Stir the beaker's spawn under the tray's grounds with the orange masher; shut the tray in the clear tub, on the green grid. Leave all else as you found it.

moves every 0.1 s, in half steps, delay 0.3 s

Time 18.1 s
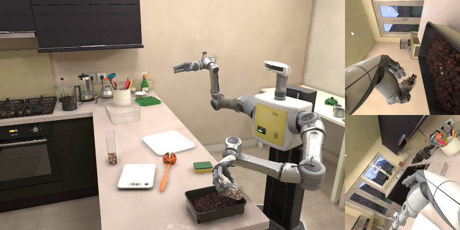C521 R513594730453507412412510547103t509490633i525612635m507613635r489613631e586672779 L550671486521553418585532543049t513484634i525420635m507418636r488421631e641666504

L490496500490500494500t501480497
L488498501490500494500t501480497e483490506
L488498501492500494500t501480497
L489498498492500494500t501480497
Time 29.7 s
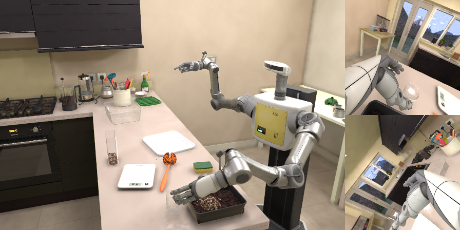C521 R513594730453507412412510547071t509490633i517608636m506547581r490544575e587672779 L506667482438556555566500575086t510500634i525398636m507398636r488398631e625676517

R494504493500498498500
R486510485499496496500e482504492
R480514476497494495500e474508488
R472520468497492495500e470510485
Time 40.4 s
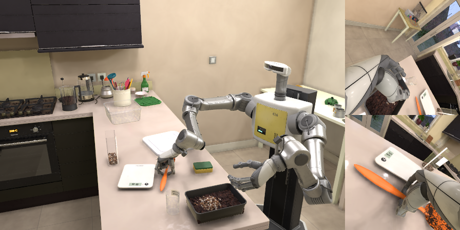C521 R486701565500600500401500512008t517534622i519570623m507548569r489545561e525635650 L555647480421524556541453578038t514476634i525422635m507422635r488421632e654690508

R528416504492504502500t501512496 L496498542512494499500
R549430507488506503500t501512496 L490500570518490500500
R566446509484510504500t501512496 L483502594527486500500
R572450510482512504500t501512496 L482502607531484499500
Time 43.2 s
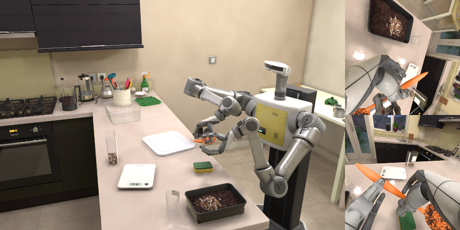C521 R533657566485591461407500536009t517534622i518569623m507549567r489547560e529609657 L531648549404497529516411542032t515473634i525426635m507425635r488425631e620705543

Rt500512496 Lt500494499i500505499m500503500
Rt500512496 Lt500499500i500501500m499500500
Rt500512496 Li500498500m500499500
Rt500512496 Lm500499500
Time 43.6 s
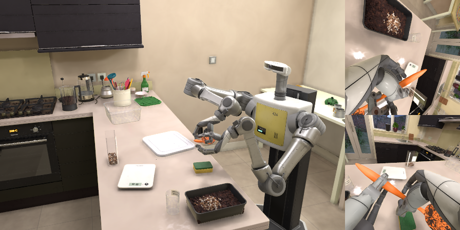C521 R534657566485591461407500535009t517534622i518569623m507549567r489547560e529609657 L528648550404497529516411542029t515472634i525427635m507427635r488426631e618704545

Rt500512496
Rt500512496
Rt500512496
Rt500512496
Rt500512496
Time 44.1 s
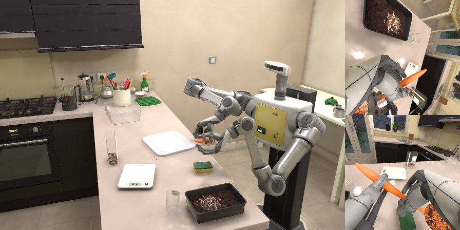C521 R533657566485591461407500536009t517534622i518569623m507549567r489547560e529609657 L528648550404497529516411542029t515471634i525427635m506427635r488426631e618704545

Rt500512496
Rt500512496 Lt500499500i500501500m500501500r500502500
Rt500512496 Lt501496500i500504500m500505500r500505500
Rt500512496 Lr500505500
Rt500512496 Lt501496500i500504500m500505500r500505500
Rt500512496 Lt500497500i500504500m500505500r500505500
Rt500512496 Lt500497500i500504500m500505500r500505500
Rt500511496 Lt500497500i500504500m500505500r500506500
Rt500511496 Lt500497500i500504500m500505500r500506500
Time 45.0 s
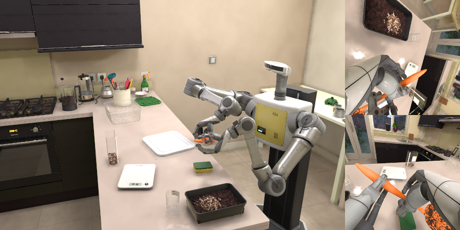C521 R533657566485591461407500536009t517534622i518569623m507549567r489547560e529609657 L528648550404497529516411542020t516467634i525431635m506432635r488431632e618704545

Rt500512497 Lt500501500i500504500m500500499r500506500
Rt500511497 Li500505500m500499500r500500499
Rt500511497 Li500505500
Rt500512496 Li500502500r500502499
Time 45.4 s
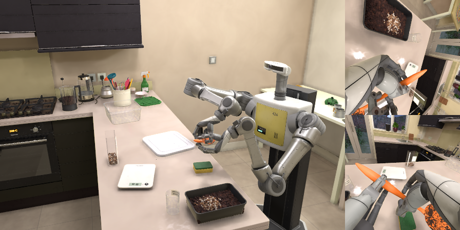C521 R533657566485591461407500536009t517534622i518569623m507549567r489547560e529609657 L528648550404497529516411542013t516465634i525436635m506437636r488438632e618704545

Rt500512496 Lt502483495i498507497m500504498r500502499
Rt500512496 Lt504468488i497515493m500509496r500504499
Rt500512496 Lt505459480i496522489m499511494r500506498
Rt500512496 Lt505462481m499510495
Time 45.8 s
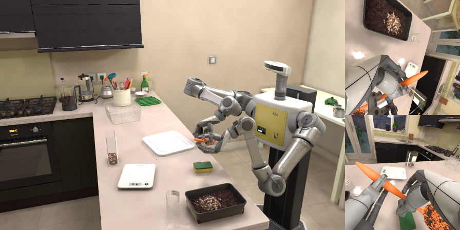C521 R533657566485591460407500536009t517533622i518569623m507549567r489547560e529609657 L528648550404497529516411542014t516468634i525439636m506436636r488438631e618704545

Rt500512496 Lt505462481i496524488m499511495r501507497
Rt500512496 Lt504462481
Rt500512496 Lt504463481
Rt500509497i502491496 Lt504463481
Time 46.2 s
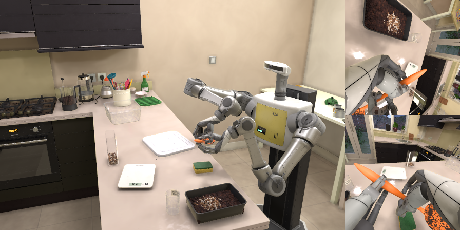C521 R533657566485591461407500535009t517533622i518569623m507549567r489547560e529609657 L528648550404497529516411542008t516463633i525439635m506439634r488439631e618704545

Rt500503499i501497499 Lt504463482
Rt500499500i500501500 Lt504463482
L502498501t504463482
Lt504463482
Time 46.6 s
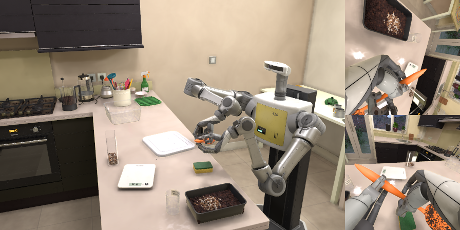C521 R534657566485591461407500535009t517533622i518569623m507549567r489547560e529609657 L528648550404497529516411542008t516463633i524439635m506439634r489439631e618704545

Rt500499500i500501500 Lt503463482
Rt499497500i499503500 Lt503463482
Rt499492500i499507500m500499504r500499503 Lt503463482
Rt498488499i498510500m500498507r501497506 Lt503463482m500510495
Ri499509501m500498508r501497507 Lt503463482
Rt499495500i499505500m500500507r500498507 Lt503463482
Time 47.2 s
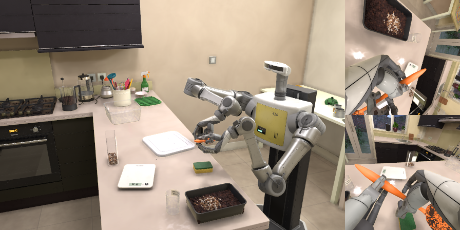C521 R533657566485591461407500536014t516530622i518572623m507549567r489547560e529609657 L528648550404497529516411542008t516463633i523439635m505439634r489440631e618704545

Rm500500505 Lt503463482
Rr500500503 Lt503463482
Rm500500502 Lt502463482
R503496503 Lt502463482
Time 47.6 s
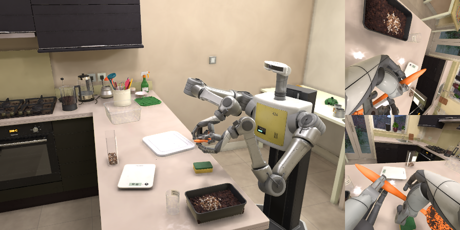C521 R533657566485591461407500536029t514519622i516582624m507547576r489543568e529609657 L528648550404497529516411542008t516463633i523439635m506439634r489440631e618704545

Lt502463482
R503494503 Lt502463482
R503488505 Lt502463482
R505476511e502486510 Lt502463482
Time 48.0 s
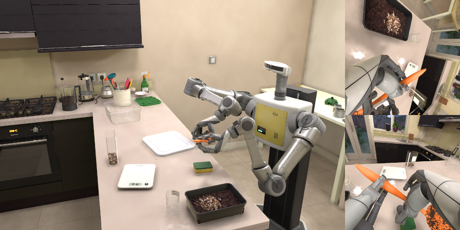C521 R534657566485591461407500535030t514519622i516583623m507547580r489543571e529609657 L528648550404497529516411542008t516463633i523439635m506439634r489440631e618704545

R510448524497498497500e512448532 Lt502463482
R513422536494496493500e514434552 Lt502463482
R514408542490492486500e504450571 L506494499498500500500t501463482
R512418540487490478500e495476575 L508492490497502503500t501463482
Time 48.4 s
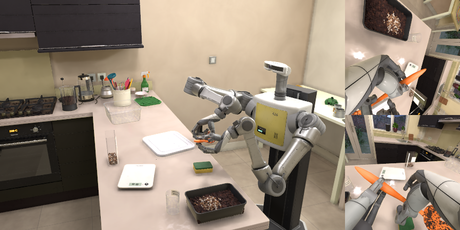C521 R534654568485591460406500535030t514519622i516583623m507547580r489543571e529607658 L528648550404497529516411542008t516463633i523439635m506439634r489440631e618704545

R507442529490490482500 L516486463492504510500t501463482
R504466516493494489500 L526478436486508518500t501463482e545508456
R505484503499496494500 L537468415481512523500t501463482m500509496e559508445
L543464404479514525500t501463482e565506444
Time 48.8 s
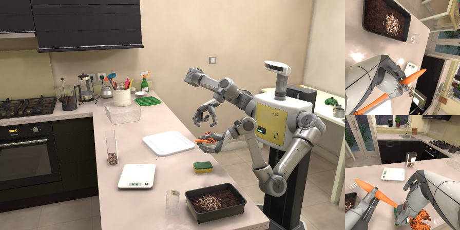C521 R537637575497588453405513530030t514519622i516583623m507547580r489543571e530596671 L529647549405496530517412544008t516463633i523439635m506439634r489440631e618704544

R504498501500500500500 L541464406478514528500t501463482e564506450
L539466413476512528500t500463482
L535466422476512528500t500463482
R500498502 L530466427475512526500t500464482
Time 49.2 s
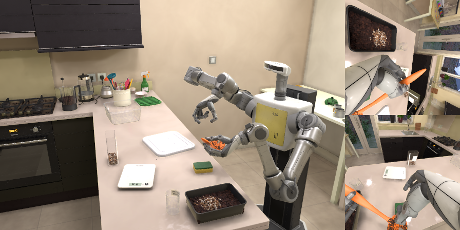C521 R537634576502588452405517527030t514519622i516583623m507547580r489543571e530596676 L536641531409486539535422552008t516463633i523439635m506439634r489440631e629706534

L527470432475514526500t500464483
L526472436475514526500t500464483
L524474443475514526500t500464483
L521474448475514526500t500464482r499506498
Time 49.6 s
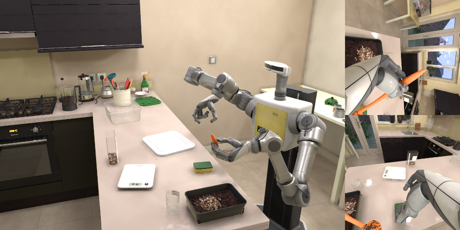C521 R537634576501587451405517527030t514519622i516583623m507547580r489543571e530596676 L542634516417477551553441560008t516463633i523439635m506439634r489440631e640706526

L518474455475514526500t500464482
L515474459476512528500t499464483
L515476466475512526500t499464483
L511478469473514527500t499464483
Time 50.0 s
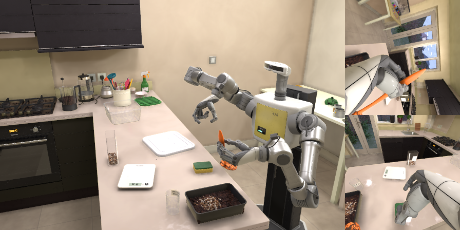C521 R537635576501587451405517527030t514519622i516583623m507547580r489543571e530596676 L547629504428473564569463562008t516463633i523439635m506439634r488440631e648704520

L511480475473514527500t499464482
L508480480475514526500t499464482r501505498
L505482486475512526500t499464483
L504482491473512527500t498464483
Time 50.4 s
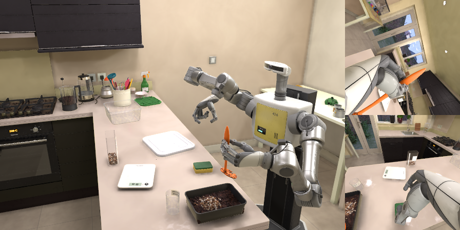C521 R537635576501587451405517527030t514519622i516583623m507547580r489543571e530596676 L550624497440472575580489559008t516463633i523439635m506439634r488441631e649700516

L501484496473514527500t498464483
L500484500473514527500t498464483
L498486509475514526500t498464483
L495488515475514526500t498464483
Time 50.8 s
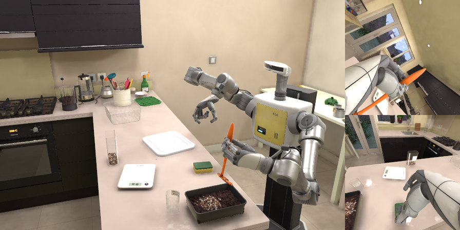C521 R537635576501587452405517527030t514519622i516583623m507547580r489543571e530596676 L551621494453476585585514551008t516463633i523439635m506439634r488440631e645695515

L494488518475514526500t498464483
L494490518477512524500t498464483
L495492514481508517500t497464483
L498494511488506511500t497464483
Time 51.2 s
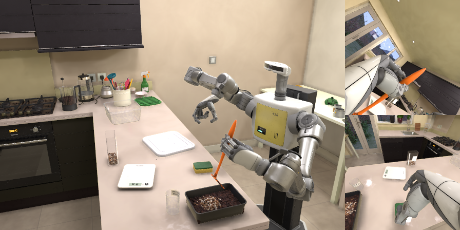C521 R537635576501587452405517527030t514519622i516583623m507547580r489543571e530596676 L551619496466484593584538538008t516463633i523439635m506439634r489441631e637689515

L500496508493504506500t497464483
L501496506t497464483
Lt497464483
Lt497464483
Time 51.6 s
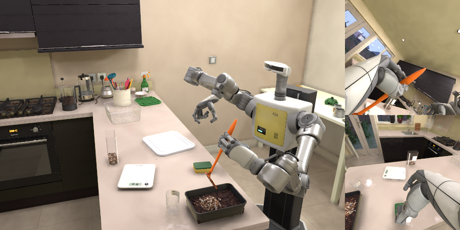C521 R537635576501587452405517527030t514519622i516583623m507547580r489543571e530596676 L550619498473491596581551528008t516463633i523439635m506439634r489441631e632683515

Lt496464483
Lt496464483
R501500504 Lt496464483
R499500506 Lt496464483
L499498504t496464483
Lt496464483
Lt496464483
